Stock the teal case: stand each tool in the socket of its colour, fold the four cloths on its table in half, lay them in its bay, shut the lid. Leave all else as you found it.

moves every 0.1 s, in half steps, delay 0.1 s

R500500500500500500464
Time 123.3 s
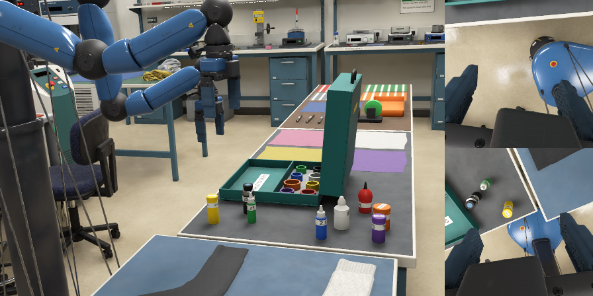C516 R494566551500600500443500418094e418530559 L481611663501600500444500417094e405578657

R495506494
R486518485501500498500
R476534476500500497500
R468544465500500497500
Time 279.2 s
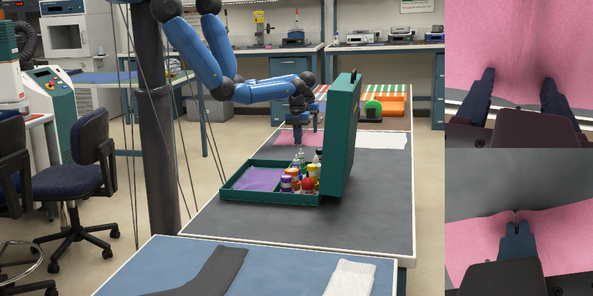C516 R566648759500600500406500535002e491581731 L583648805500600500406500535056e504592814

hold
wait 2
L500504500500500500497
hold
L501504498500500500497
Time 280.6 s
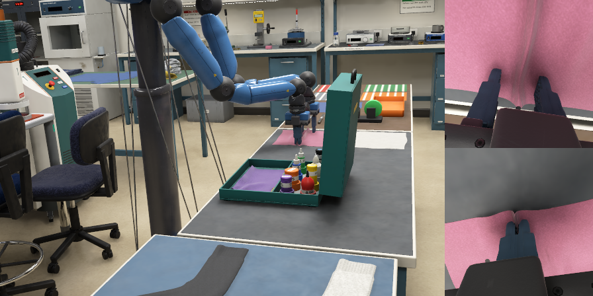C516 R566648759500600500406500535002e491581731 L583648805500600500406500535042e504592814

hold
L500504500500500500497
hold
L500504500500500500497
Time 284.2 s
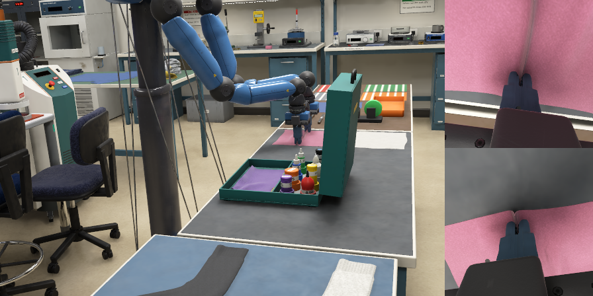C516 R566647759501600500406501535002e491582731 L583647805501600500406501535002e503592814

R500466500497500493500 L499464502499500494500
R500458500497498493500 L497456500499500492500
R498452499496498492500 L498450499497500490500
R500444497495500489500 L500442497495500489500
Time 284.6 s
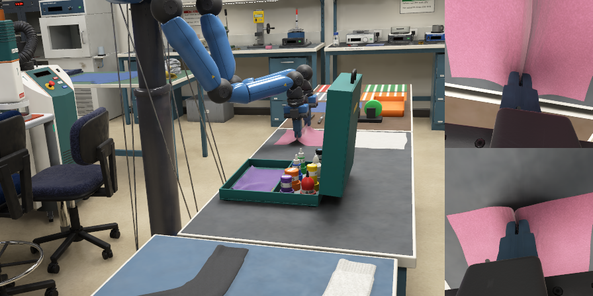C516 R566638759506600498406507534002e488583731 L583638805507600498406508535002e501592815

R499436494496500488500 L498436496496500488500
R500430490496498485500 L497432490496498485500
R497428483494498481500 L494428484493498483500
R496428478492500480500 L493428478492498480500
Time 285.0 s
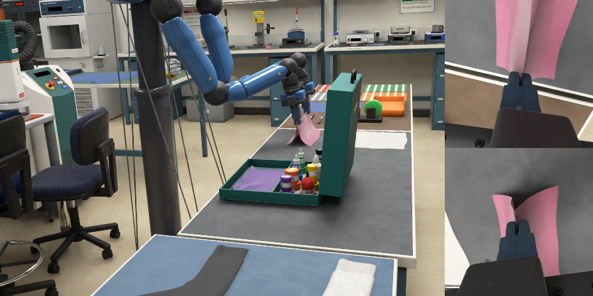C516 R566623756519598494408519533002e484586730 L582623803519598494408520533002e497593815

R495430472492500480500 L492430473492500480500
R493434465492498480500 L490434466492500480500
R491442457493498483500 L490440459494498481500
R487454445493500485500 L486454446496498485500
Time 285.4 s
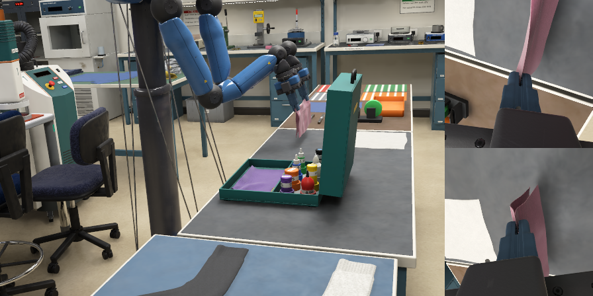C516 R564608749533594489411535531002e478588728 L580608795534594489412535531002e493594815

R483466437495500489500 L482468436495500489500
R481480430497500493500 L478482431
R479492429 L477492428
R477500428 L477498428498500499500
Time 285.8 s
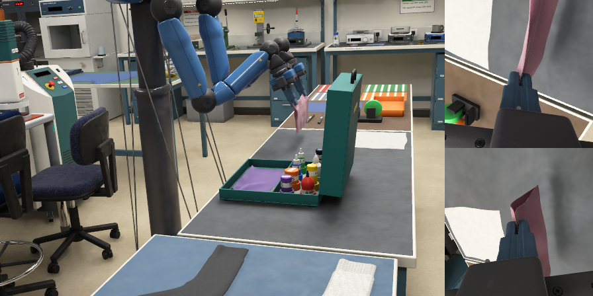C516 R560603734538591487414540530002e472591722 L575603781538592487413540530002e492594813

R477500428 L477500428
R477500428 L477500428
R477500428 L477498428
R478500431 L478500431
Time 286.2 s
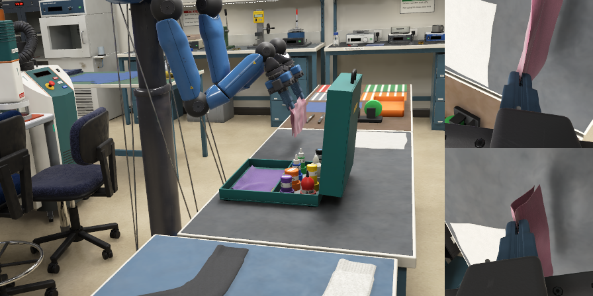C516 R555603718538592487413540530002e465593717 L570603765539591487414541530002e493593810

R480500437 L479500436
R483500444 L483500444
R486500451 L484500452
R487500459 L487500459
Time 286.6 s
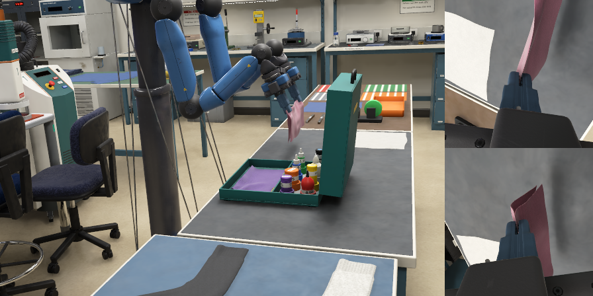C516 R551603705538592487413540530002e461593715 L566603752539591487414541530002e494593805

R490500466 L488500465
R491500474 L491500474
R494498481 L494498481
R497498490 L497498490
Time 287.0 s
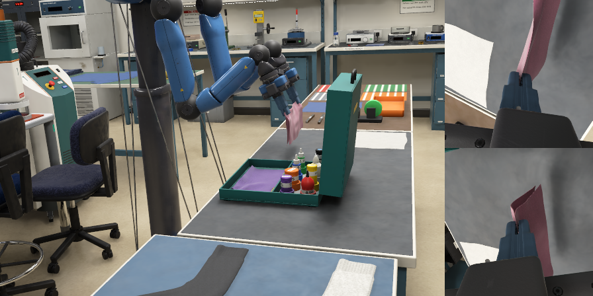C516 R549603699538592487413540530002e460594714 L564603746538591487414541530002e495592802

hold
hold
hold
R500500500
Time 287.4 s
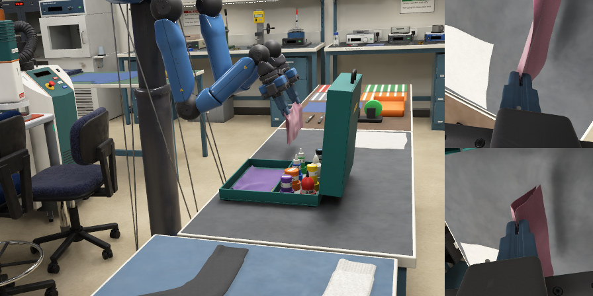C516 R549603699538592487413540530002e460594714 L564603745538591487414541530002e495592802

hold
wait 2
B500498500
B500492500
B500482500
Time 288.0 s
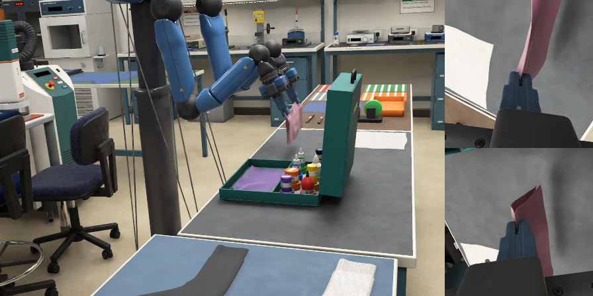C516 R548603698538592487413540530002e459594712 L564603745538591486414541530002e495592801

B500472500
B500463500
B500457499
B500451499
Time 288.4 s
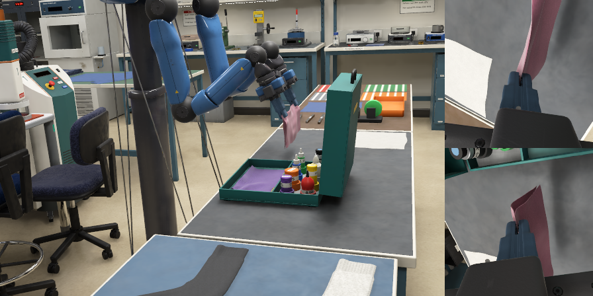C516 R543603683538592487413540530002e455594698 L559603730538591487414541530002e490592787

B500447499
B500445500
B500445500
B500446499
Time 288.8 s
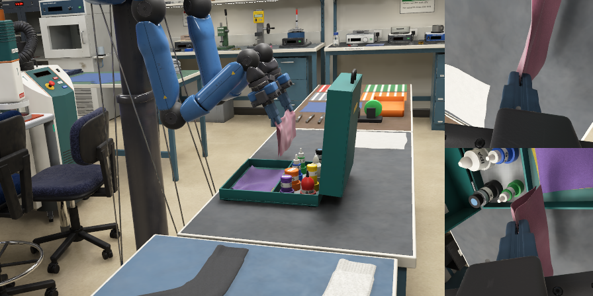C516 R535603660538592487414540530002e447594675 L551603707538591487414541530002e483592764

B500448499
B500451499
B500457500
B500464500
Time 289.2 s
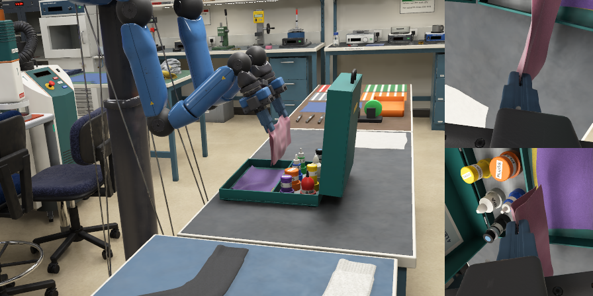C516 R528603639538592487414540530002e440594654 L544603685538591487414541530002e476592743

B500472500
B500480499
B500490500
hold
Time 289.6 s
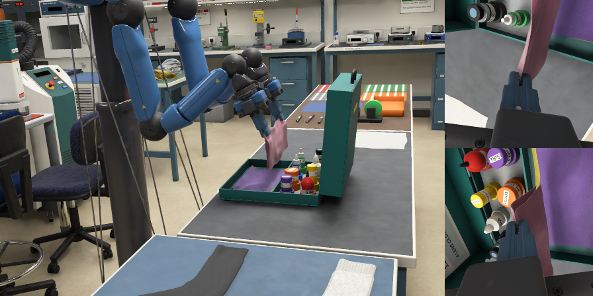C516 R525603630538592487414540530002e437594646 L541603676538591487414541530002e473592734

hold
hold
hold
hold
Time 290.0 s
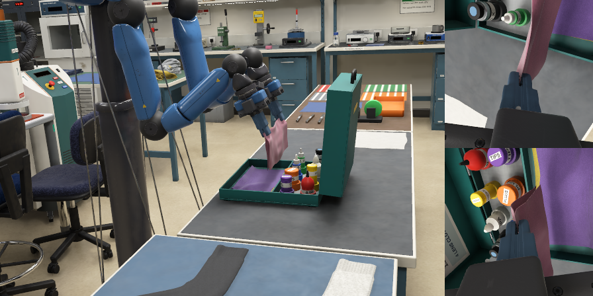C516 R526603631538592487414540530002e437594646 L541603678538591486414541530002e473592735

hold
B500500500
hold
hold
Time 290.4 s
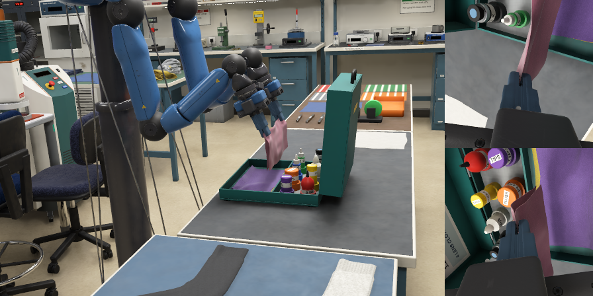C516 R525603630538592487414540530002e437594646 L541603677538591487414541530002e473592734

R495500489 L496500488
R490500473 L492500473
R486500461 L489500460
R484502452 L484500452
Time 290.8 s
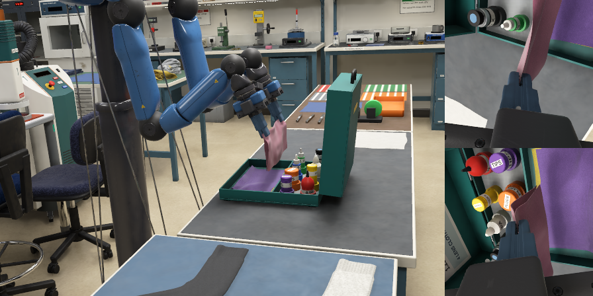C516 R524603626538592487414540530002e436594645 L540603672538591487414541530002e474592732

R486508446 L485506445500498500500
R489516446499498502500 L486516446
R498530462500498503500 L496530463500500503500
R505540479502500504500 L507540480501500506500
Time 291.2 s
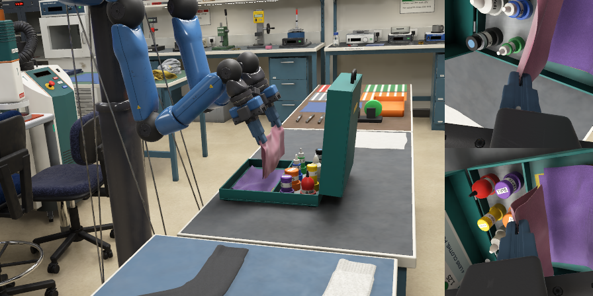C516 R521607615537592488413539530002e434594644 L537607662538592488413540530002e475590727

R511536491 L511536491
R512526496499500502500 L511526495500500503500
R510522497 L510522497
R507522497 L507522497
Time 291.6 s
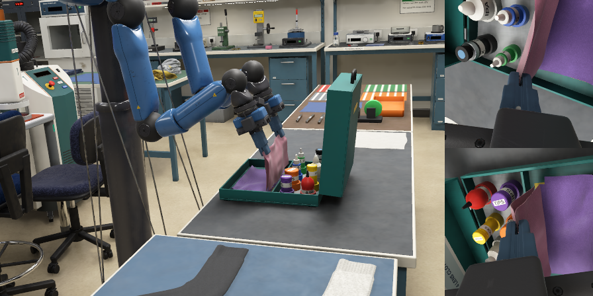C516 R524614614535593488412538530002e434594644 L540614660535593489412537530002e476590726

R497522500 L497522500
R487518505 L487518505
R475520507502500501500 L477520508
R470524511 L470524511
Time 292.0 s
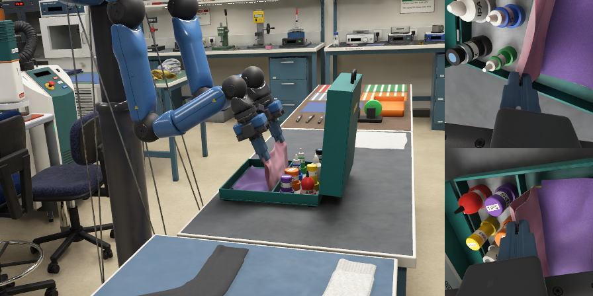C516 R521619614535593488412537530002e430594645 L537619661535593488412537530002e473591729

R470524511 L468524511
R470524511499500502500 L469524510500500503500
R469526510 L471526509
R471528509502500501500 L473528510
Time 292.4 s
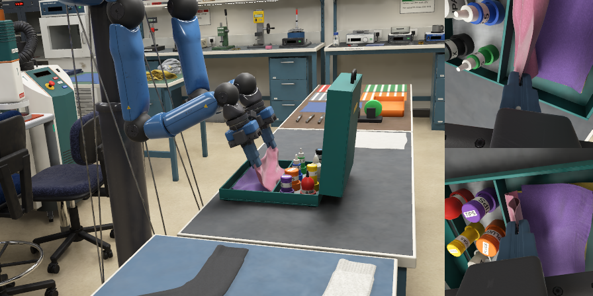C516 R515625617534593488412536530002e422594648 L530625663534593489412536530002e469593734

R473526508502500501500 L471528509
R471528509 L471528509500500503500
R471528509500500503500 L473528510
R474528509 L474528509500500503500
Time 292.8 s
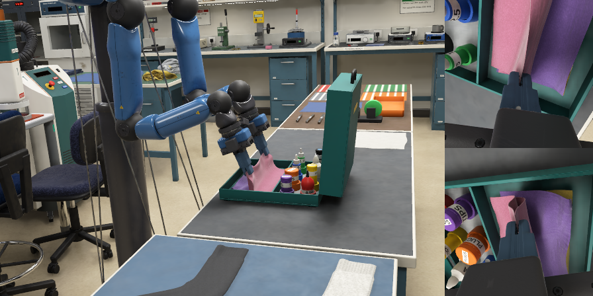C516 R509631619533594489411535530002e415594650 L524631665533594489411535530002e465594739

R474530509500500503500 L474530509
R474530509 L474530509502500501500
R474528509 L474528509500500503500
R475528507500500503500 L475526507
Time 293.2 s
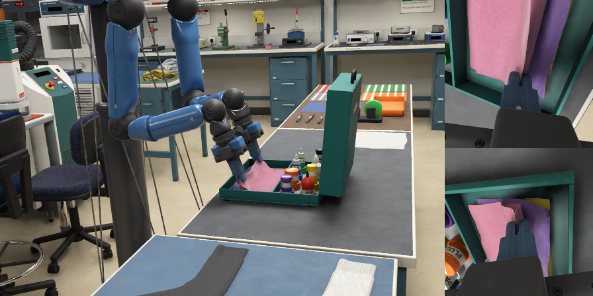C516 R503638621532594489411534530002e409593652 L519638667532594490411533530002e463594743

R484520506 L482520505
R490512503 L490512503502500501500
R496504502 L496506502
hold
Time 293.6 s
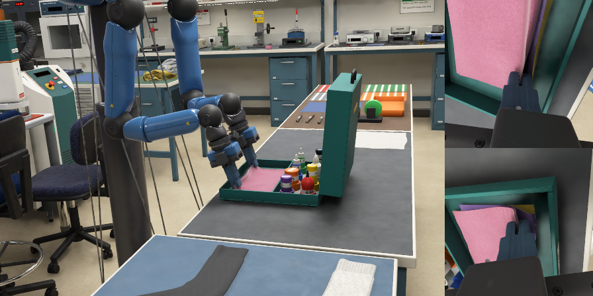C516 R500641622531595489410532530002e407593653 L516641668531595490410532530002e462594744

R500500500
hold
R500500500500500500518 L500498500500500500518
hold
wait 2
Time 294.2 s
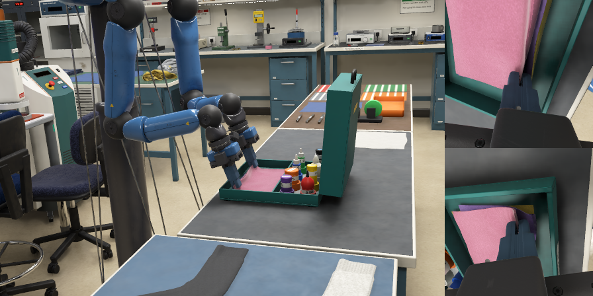C516 R500641622531595489410532530002e407593653 L516641668531595490410532530002e462594744

L500500500
hold
hold
hold
R497490500501500498500 L497490500498500499500
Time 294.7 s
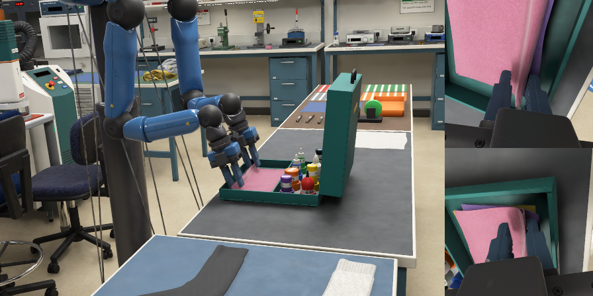C516 R500641621531595489410532530020e407593653 L516641668531595490410532530020e462594744

R494478501 L496480502
R493468503 L495470504498500499500
R497460505498500499500 L497460505500502497500
R504452508 L504452505
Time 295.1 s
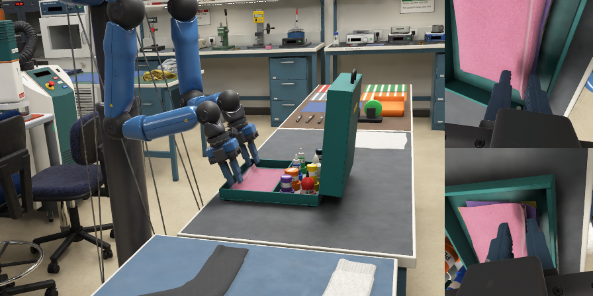C516 R499635622532594490411533530020e406592653 L515636669532594489411534530020e461594745

R513444509 L513444506502500501500
R521440508500500503500 L521440508500498503500
R524442507502500504500 L523442509500500503500
R520448507 L521448508500500503500
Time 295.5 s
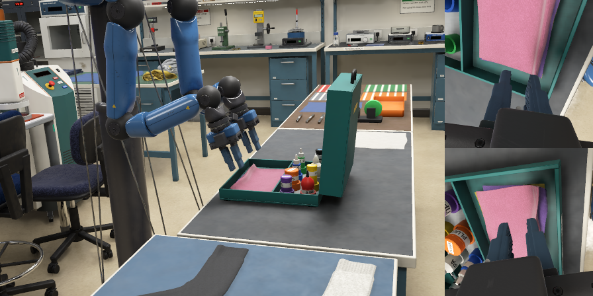C516 R503623624531594490411533530020e413594650 L518623670531594489411533530020e463594741

R517454507 L517454507
R513464506500500503500 L513464506502500501500
R508474503 L509474504502500501500
R504486501 L503486502
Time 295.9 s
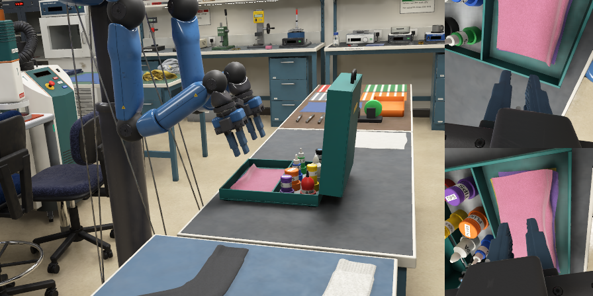C516 R506614625530595490410531531020e420594648 L522614672530595490410532531020e466593738

hold
L500500500
hold
hold
B503505502
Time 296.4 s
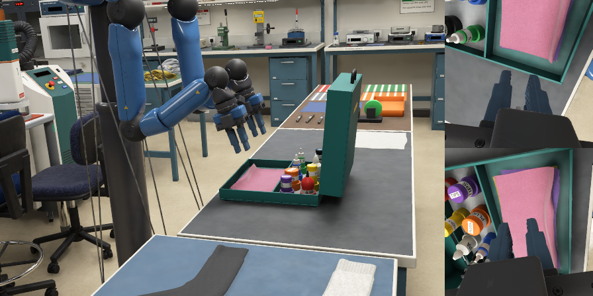C516 R506613625529595490410531531020e421594648 L522613672530595490410531531020e467593737

B509514505
L503500502 B515523509
B521532512
B526540515
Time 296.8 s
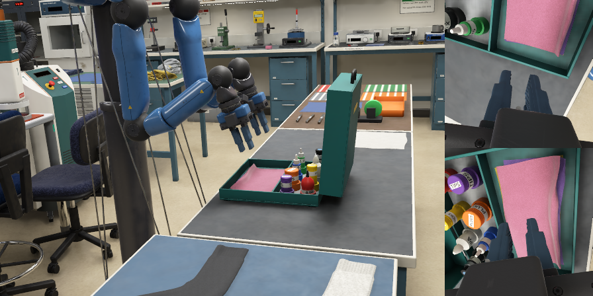C516 R513613631530595491410531529020e430594655 L529613678530595491410532529020e474593745

B529547517
B531550519
B533553520
R499498502 B535554520
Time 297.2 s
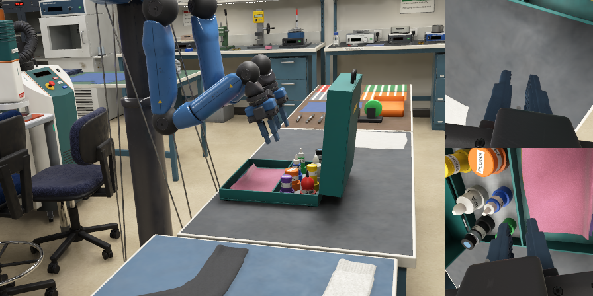C516 R538613653530595492408531524020e453594672 L550613700530595492408531524020e492593765

B534554520
B533552520
B531549519
B527543516
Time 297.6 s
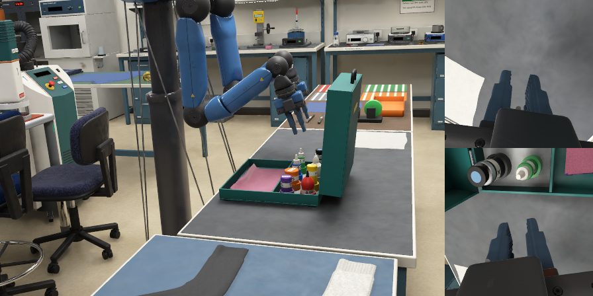C516 R563613678530595494407531518020e477594691 L572613726531595494407531518020e509593786

B523536514
B518528511
B512519507
B506510504
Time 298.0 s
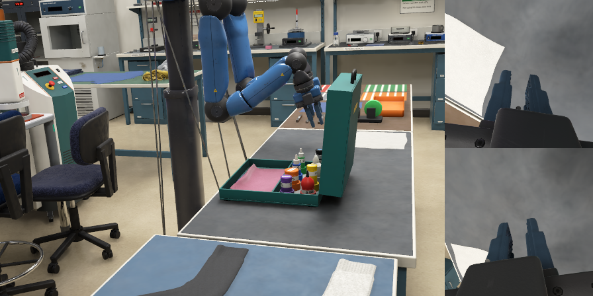C516 R577613695530595495406531514020e489594703 L585613744531595495406531514020e519593799

hold
hold
hold
hold
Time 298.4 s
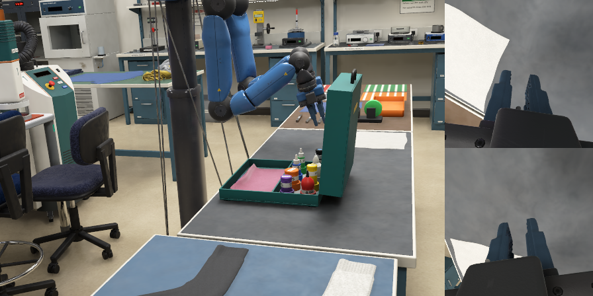C516 R578613696531595496406531514020e490594704 L585613745531595495406531514020e519593800

hold
hold
R510504507499502502536 L510502507500500503536 B500500500
R516508511500502503500 L519506511500502503500
